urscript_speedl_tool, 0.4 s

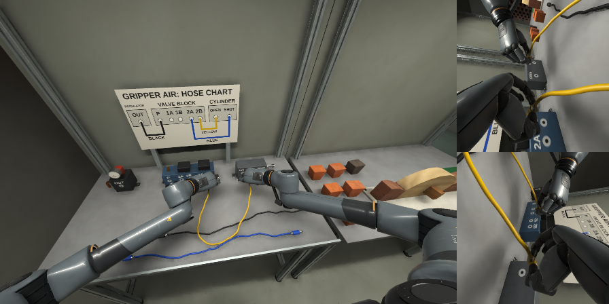R 92 562 488, -9 71 70, -98 -17 5, 3, tips 17 31 107, 25 57 110, 6 45 63, -14 43 56. L -90 561 460, -9 72 69, -93 19 -32, 3, tips 16 -31 107, 25 -57 109, 6 -45 62, -14 -44 56. Base. Camera 651, 0 64 77, 100 0 0

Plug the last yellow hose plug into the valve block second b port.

speedl(in_tool([0.040, 0.001, 0.090, -0.09, -0.01, -0.05]), a=5) # right
rq_move(255) # right
set_thumb([0.000, 0.000, 0.000]) # right
set_index([0.000, 0.000, 0.000]) # right
set_middle([0.000, 0.000, 0.000]) # right
set_ring([0.000, 0.000, 0.000]) # right
speedl(in_tool([0.040, 0.008, 0.091, 0.07, 0.00, 0.07]), a=5) # left
rq_move(255) # left
set_thumb([0.000, 0.000, 0.000]) # left
set_index([0.000, 0.000, 0.000]) # left
set_middle([0.000, 0.000, 0.000]) # left
set_ring([0.000, 0.000, 0.000]) # left
set_base([0.000, 0.000, 0.000])
